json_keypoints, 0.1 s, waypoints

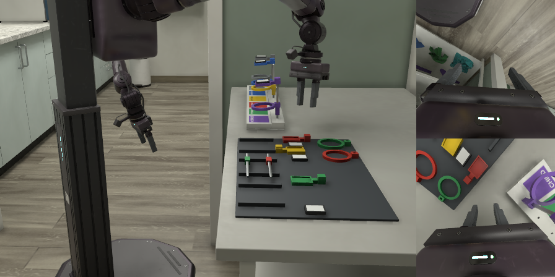R 502 -362 922, -11 -8 -99, -28 96 -5, 36. L 221 269 638, 30 0 -96, 0 100 0, 110. Base. Camera -431 -1476 1305, 44 83 -33, 88 -47 -1
{"right": {"points": [515.1, -351.4, 1040.3, 509.7, -388.4, 922.9, 493.8, -334.7, 920.1]}, "left": {"points": [185.2, 268.9, 752.2, 220.4, 333.9, 637.5, 220.8, 203.9, 637.7]}, "base": [0.0, 0.0, 0.000]}

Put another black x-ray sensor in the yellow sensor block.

{"right": {"points": [476.1, -412.8, 1029.1, 465.4, -444.6, 910.5, 466.0, -388.7, 908.7]}, "left": {"points": [185.0, 269.3, 752.0, 220.2, 334.4, 637.4, 220.7, 204.4, 637.4]}, "base": [0.4, 0.3, 0.000]}
